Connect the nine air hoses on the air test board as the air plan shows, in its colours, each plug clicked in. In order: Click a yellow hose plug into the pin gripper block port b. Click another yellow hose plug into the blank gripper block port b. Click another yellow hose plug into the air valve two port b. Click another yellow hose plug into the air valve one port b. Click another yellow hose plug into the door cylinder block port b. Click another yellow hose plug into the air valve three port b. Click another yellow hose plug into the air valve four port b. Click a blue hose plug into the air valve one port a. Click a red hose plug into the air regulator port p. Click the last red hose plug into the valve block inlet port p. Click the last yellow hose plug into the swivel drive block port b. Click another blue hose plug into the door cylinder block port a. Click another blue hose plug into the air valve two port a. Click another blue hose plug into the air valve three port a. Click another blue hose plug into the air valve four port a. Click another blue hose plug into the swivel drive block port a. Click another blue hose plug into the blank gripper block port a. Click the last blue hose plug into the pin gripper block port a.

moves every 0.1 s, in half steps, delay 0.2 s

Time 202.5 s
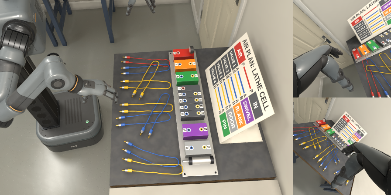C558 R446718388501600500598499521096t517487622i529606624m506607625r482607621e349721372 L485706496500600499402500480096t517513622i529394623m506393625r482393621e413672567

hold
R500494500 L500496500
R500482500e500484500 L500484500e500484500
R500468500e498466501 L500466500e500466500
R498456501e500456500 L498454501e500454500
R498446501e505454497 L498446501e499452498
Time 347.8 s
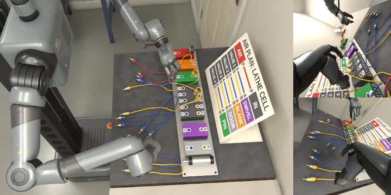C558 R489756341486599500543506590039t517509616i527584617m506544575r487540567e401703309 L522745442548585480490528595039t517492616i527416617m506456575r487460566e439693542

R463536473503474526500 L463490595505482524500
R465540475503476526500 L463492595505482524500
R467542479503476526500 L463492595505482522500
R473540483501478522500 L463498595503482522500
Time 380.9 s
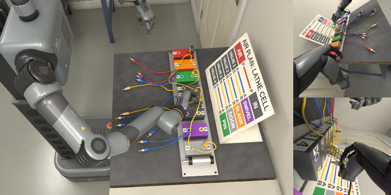C558 R551757406589539523487474596001t516533608i525556610m506545563r486543556e450699326 L489755521500600500440500580039t517492616i527416617m506456575r487460566e407654556

hold
R496508502
R494516502500500502500
R494522502
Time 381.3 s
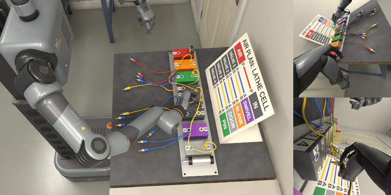C558 R551758407589539523487474596001t516533608i525556610m506545563r486543556e450700326 L489755521500600500440500580039t517492616i527416617m506456575r487460566e407654556

R496522502
R498522500
R500518500
R500514500
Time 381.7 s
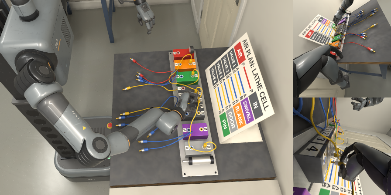C558 R550763407589540523487474596001t516533608i525556610m506545563r486543556e450702328 L489755521500600500440500580039t517492616i527416617m506456575r487460566e407654556

R500510500
R500508500498500502500
R500506500t503515493i499485490
Rt504517491i499483488
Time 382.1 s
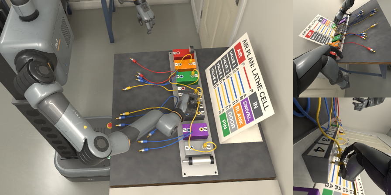C558 R550765407589540523487475596001t516533608i525556610m506545563r486543556e451702329 L489755521500600500440500580039t517492616i527416617m506456575r487460566e407654556

Rt505519490i499481487
Rt505522488i498479485
Rt505524486i498478482
Rt506525485i498477481
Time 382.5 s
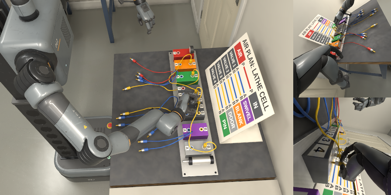C558 R550765407589541522487475596001t515533608i525556611m506545563r486543556e451702329 L489755521500600500440500580039t517492616i527416617m506456575r487460566e407654556

Ri498476481
hold
hold
hold
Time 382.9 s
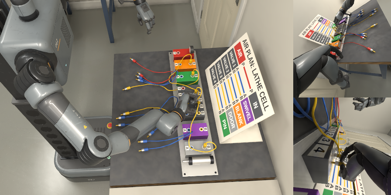C558 R550765407589541522487475596001t515533608i525556611m506545563r486543556e451702329 L489755521500600500440500580039t517492616i527416617m506456575r487460566e407654556

hold
R502510498504500502500
R506518496508500502500
R506526494508500502500
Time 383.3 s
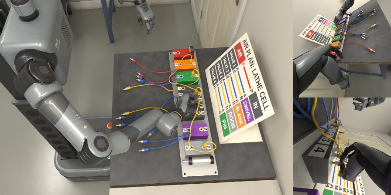C558 R551765407588541523487473596000t515533608i525556611m506545563r486543556e451702329 L489755521500600500440500580039t517492616i527416617m506456575r487460566e407654556

R504532490508500504500
R502538488
R502544486
R502544486
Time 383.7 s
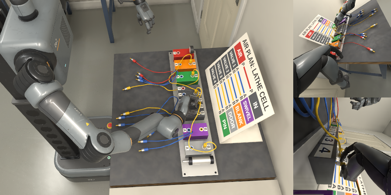C558 R551767407588539526487467594000t511535607i525557612m506545563r486543556e453703332 L488755521500600500440500580039t517492616i527416617m506456575r487460566e407654556

R504542486
R504536486t510522487i498474478e504504510
R501530484e502502504
R502516490e498500496
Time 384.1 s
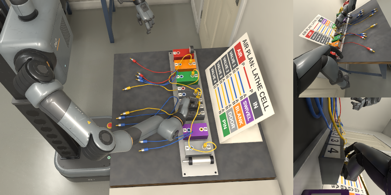C558 R551771407588539527486467593000t511537606i525557612m506545563r486543556e454704334 L488755521500600500440500580039t517492616i527416617m506456575r487460566e406654556

R500504496e496498492 L506500496
R500496500e496496492
R498492502e498496494
R498492502e498496496 L498500500
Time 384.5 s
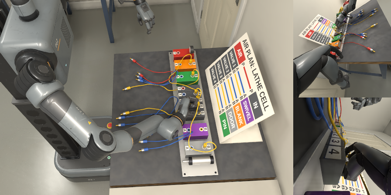C558 R551771407588541526488468594000t512537607i525557612m506545563r486543556e454704332 L489755521500600500440500580039t517492616i527416617m506456575r487460566e407655556

Re500498500
hold
hold
hold
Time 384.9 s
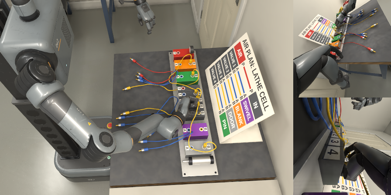C558 R551770407588541525488468594000t512536608i525556612m506545563r486543556e453703332 L489755521500600500440500580039t517492616i527416617m506456575r487460566e407654556

hold
hold
hold
hold
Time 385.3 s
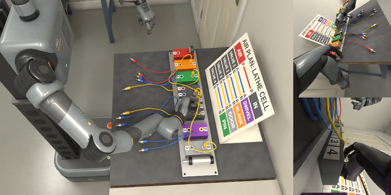C558 R551770407588541525488468594000t512536608i525556612m506545563r486543556e453703332 L489755521500600500440500580039t517492616i527416617m506456575r487460566e407654556

hold
hold
hold
hold
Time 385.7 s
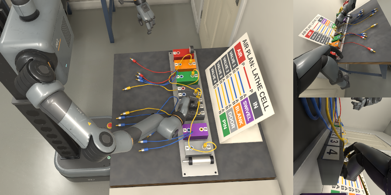C558 R551770407588541525488468594000t512536608i525555611m506545563r486543556e453703332 L489755521500600500440500580039t517492616i527416617m506456575r487460566e407654556

R498500500i498476481m500500501r500499501
R498502500t507513493i499487489m500499504r500498504
Rt505499498i500502496m500501507r500498507
Rt503491501i501510498m500499510r500500507
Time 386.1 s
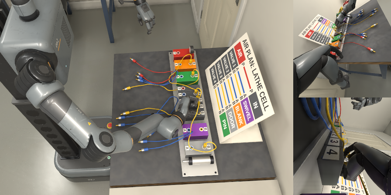C558 R551770407588540525488468594000t512536608i525555611m506544564r487542557e453703332 L489755521500600500440500580039t517492616i527416617m506456575r487460566e407654556

Rt504490501i501511498r500500506
R498504500t504490502i501510500r500499504
R500502500t502496499i500505500m500500502
Rt502498499
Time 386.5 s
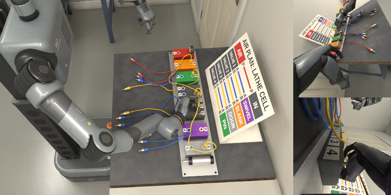C558 R551770407588540525487468594011t516527608i526566608m506543574r487541565e453704332 L489755521500600500440500580039t517492616i527416617m506456575r487460566e407654556

R500502498
R500500498i500499501
R500496498498502500500i500499500
R500490500496502500500t501499500
R500484500496500500500
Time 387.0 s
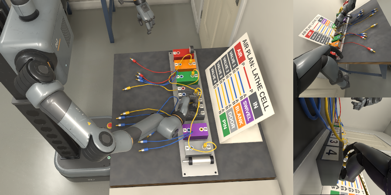C558 R551770407588541525488468594013t517526607i526567609m506544575r487540566e453703332 L489755521500600500440500580039t517492616i527416617m506456575r487460566e407654556

R500484500496500500500t500501500
R502486502496500500500t499501500
R502490504
R502490504498500500500
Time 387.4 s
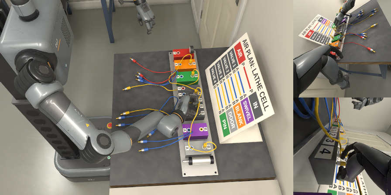C558 R551767407588542523488471595013t518526607i526566609m506544575r487540566e452702330 L489755521500600500440500580039t517492616i527416617m506456575r487460566e407654556

R502494502
hold
hold
hold
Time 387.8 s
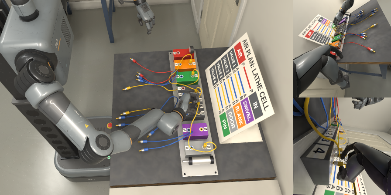C558 R551765408588542523488473596012t517526607i526566609m506544575r487540566e452702330 L489755521500600500440500580039t517492616i527416617m506456575r487460566e407654556

R502504500498500500500t500504500i499496500
R502506500
Rt500504500i499496500
Ri499496500
Rt500497500i499495500
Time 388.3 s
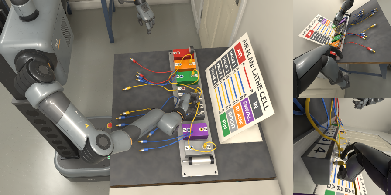C558 R552766408588542522488473596008t517529607i525564609m506544575r487540566e452702330 L489755521500600500440500580039t517492616i527416617m506456575r487460566e407654556

hold
Ri499495500
Ri499495500
hold
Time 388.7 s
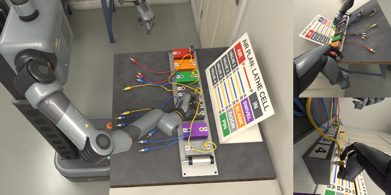C558 R552766408588542522488474596007t517527607i525559609m506544575r487540566e452702330 L489755521500600500440500580039t517492616i527416617m506456575r487460566e407654556

Rt500501500i500499500
Rt501507498i500495497m500500499r500500499
Rt502515494i499489492m500500497r500500497
Rt503522490i499482487
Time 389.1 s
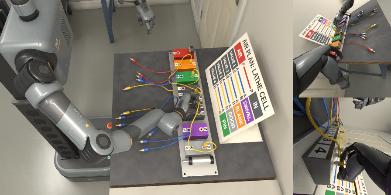C558 R552766408588542522488474596006t517527607i525555609m506544575r487540566e452702330 L489755521500600500440500580039t517492616i527416617m506456575r487460566e407654556

Rt503519492i499484489m500500497r500500497
Rt502514494i499487492m500500497r500500497
Rt502511496i499489495m500500497
Ri499489494m500500497r500500497
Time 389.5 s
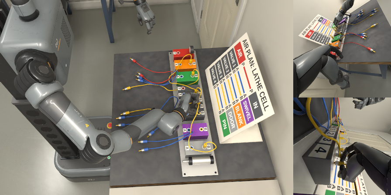C558 R552766408588542522488474596001t517531607i525554608m506544571r487540563e452703330 L489755521500600500440500580039t517492616i527416617m506456575r487460566e407654556

Rm500500497r500500497
Rt502512495i499488493m500500497
Rm500500497r500501498
hold
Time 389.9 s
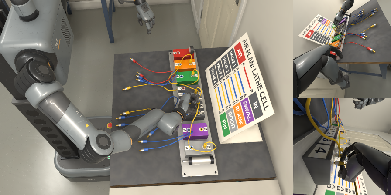C558 R552766408588542522488474596001t517531608i525554609m506544568r487540559e452702330 L489755521500600500440500580039t517492616i527416617m506456575r487460566e407654556

Rm500501498r500501499
R500504500
R498510500m500501498r500501499
R498514500t502513494i499487492
Rt503516493i499485490r500501499
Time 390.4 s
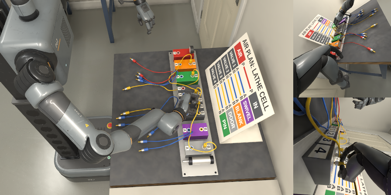C558 R552766408588542522488473596002t516531608i525554610m506545564r487542558e452703331 L489755521500600500440500580039t517492616i527416617m506456575r487460566e407654556

Rt505518492i499483488 L502500500
Rt505520490i498481486
Rt506522489i498479484
R498512498t506524487i498477482
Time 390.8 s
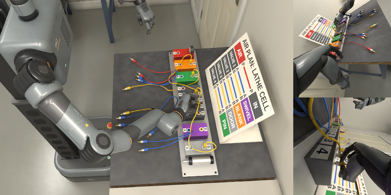C558 R551767408588542522488473596001t515532607i525554610m506545563r486543557e452703331 L489755521500600500440500580039t517492616i527416617m506456575r487460566e407654556

R496518496
R494520496i498476481
hold
hold
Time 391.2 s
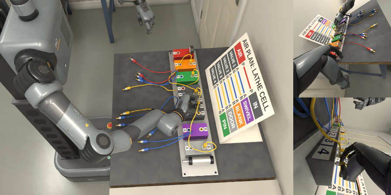C558 R551768408588541523488473596000t513534607i525554611m506545563r486543556e452703331 L489755521500600500440500580039t517492616i527416617m506456575r487460566e407654556

hold
R496522494
R496526492
R496524492
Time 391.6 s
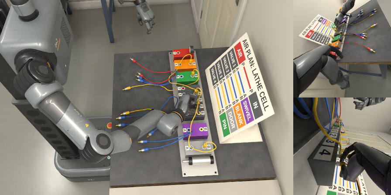C558 R551768408588541523488473596000t512534607i525554611m506545563r486543556e452704331 L489755521500600500440500580039t517492616i527416617m506456575r487460566e407654556

hold
Rt509523487i498475480
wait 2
R498516494
R498510496e502494496
R500504496
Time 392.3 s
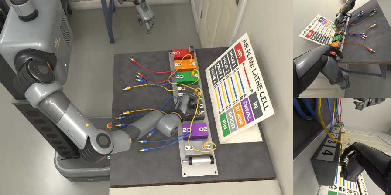C558 R551768408588541523488473595000t511534607i525554611m506545563r486543556e452704331 L489755521500600500440500580039t517492616i527416617m506456575r487460566e407654556

R500502496
R500500496t510524486i498475478
hold
hold
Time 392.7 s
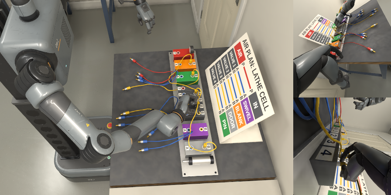C558 R551768408588542522488473596000t511534608i524554612m506545563r486543556e453703331 L489755521500600500440500580039t517492616i527416617m506456575r487460566e406654556

R500502496t509520489i498478482m500500501r500500501
Rt506504501i500496497m500499505r500499504
R498502496t505483508i502520505m500500506r500498508
Rt504477507i503529505m500498508r500500507
R498498500t502475505i503533504m500499508r500500506
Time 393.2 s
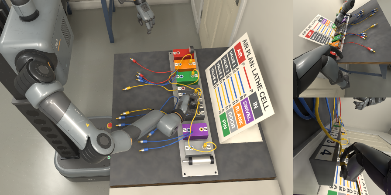C558 R551768408588542522489473596002t514532610i525557612m506544567r487541560e452703330 L489755521500600500440500580039t517492616i527416617m506456575r487460566e407654556

R496488502t501485502i502526501m500500505r500499503
R492472508500498504500t501494501i502524500m500501503
R488456512498498510500t501499500i502522500r500499501 L498500504
R481440515497500518500i502518500 L496500506
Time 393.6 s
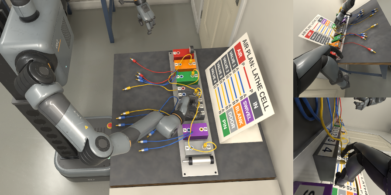C558 R550767405587544522489474596038t517508616i527581616m506544574r487540566e451701328 L490755520500600501440499580039t517492616i527416617m506456575r487460566e407654556

R468432513495498528500
R454438500491496534500i500504500
R446442490491498534500i500498500e449516474 L502500498
R444454486491500532500i499490501e463498475 L502500496
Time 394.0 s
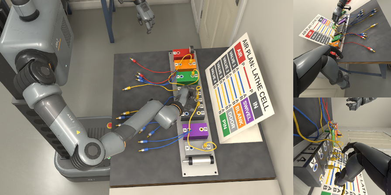C558 R543755408577560521492477597046t517509615i529598616m506544575r487540567e443702322 L489755522500600500440500580039t517492616i527416617m506456575r487460566e406654556

R446462490491500528500i499487501e481476475 L502500496
R454474495493500524500
R466482497495500520500i500494500
R482490499
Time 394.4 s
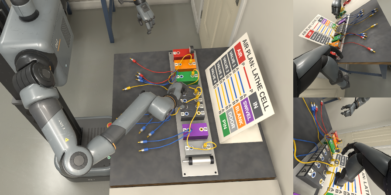C558 R531747406562576517496482598040t517509615i527587617m506544575r487540567e438699316 L489755521500600500440500580039t517492616i527416617m506456575r487460566e407655556

hold
R498500502 L498500502
R500500502
hold
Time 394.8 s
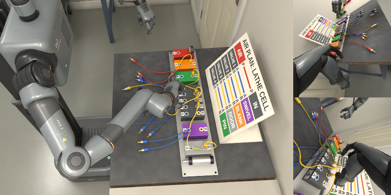C558 R528746405559579516497483598039t517509615i527584617m506544575r487540567e437697316 L489755521500600500440500580039t517492616i527416617m506456575r487460566e407654556

R498500502500498502500t500503496i500497496
R488504506498498506500t500508492i499491492
R478510513494496512500t500512493i499488493
R465514523491494520500t500511496i499489496
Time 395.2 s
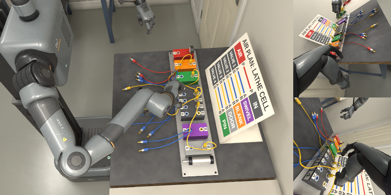C558 R527746406557581516497483599033t517512612i527580613m506544575r487540567e438697316 L489755521500600500440500580039t517492616i527416617m506456575r487460566e406654556

R455518532489492526500t500510499
R449522536487490530500t500503499i499494498m500500499r500500499
R445522538485490533500t500498500i500498500m500499500r500500501
R443522540485490533500t500499500i500498500m500499500r500500501
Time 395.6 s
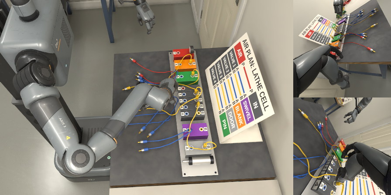C558 R517751412540591512493490599016t517524608i526569609m506544575r487540567e442697318 L489755521500600500440500580039t517492616i527416617m506456575r487460566e406654556

R441524540487490534500t500502500m500500501r500500501
R441526538487490534500t500502500i500499500m500501500r500500499
R443526538485490533500t500509497i499491496m500500498r500500497
R443524540485490533500t500501500i500500501m500500499r500500499
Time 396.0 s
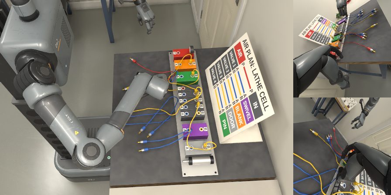C558 R504757420516599504487498599015t517524608i526567609m506544575r487540567e449699325 L489755521500600501440500580039t517492616i527416617m506456575r487460566e406654556

R443524540485490533500i500502501m500500501
R443524538485490533500m500500501
R443526538487490532500r500500501
R443530538487490532500
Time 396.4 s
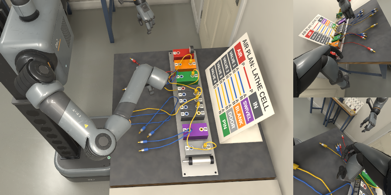C558 R491762428491599493479505598013t517526607i526566609m506544575r487540566e456702334 L489755521500600501440500580039t517492616i527416617m506456575r487460566e406654556

R443532538485490535500
R445536536485490535500
R449540534487492530500
R455542530493494520500
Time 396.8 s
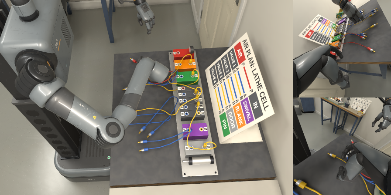C558 R478769436468593481470509595014t517525608i526567609m506544575r487540567e461707347 L489755521500600501440500580039t517492616i527416617m506456575r487460566e406654556

R461542525496496510500
R471538517 L500498498
R480530511
R492516504
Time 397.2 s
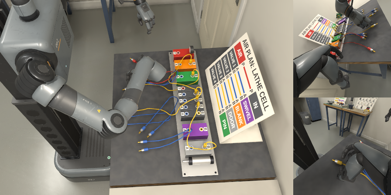C558 R469778442459588476466510594014t517525608i526567609m506544575r487540567e461712355 L489755521500600500440500580039t517492616i527416617m506456575r487460566e406654556

hold
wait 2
R498500502
R498504504
R496508506500502500500
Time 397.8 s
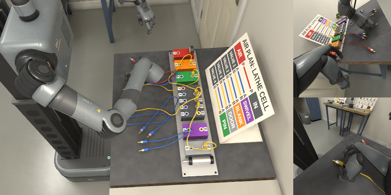C558 R468780442459588476466510594014t517525608i526567609m506544575r487540567e460713356 L489755521500600500440500580039t517492616i527416617m506456575r487460566e406654556

R496508506
R496508504
R498508502
R498510500500502498500
